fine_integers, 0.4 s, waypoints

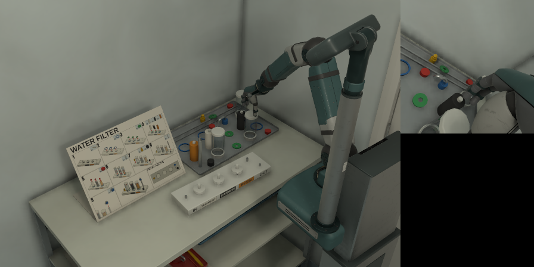R 616 -99 171, -1 1 -100, 98 -21 -1, 71, tips 15 4 125, 24 90 126, 6 90 125. Base. Camera -696 1084 1378, 65 -46 -61, -58 -81 -1
61646,-9924,17109,-24361,-19685,-7,7149,1520,361,12474,2377,8993,12563,635,9027,12537,0,0,0

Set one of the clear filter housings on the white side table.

62236,-11195,16199,-24512,-19631,-43,7186,1530,315,12483,2373,8992,12574,632,9043,12538,1,0,0
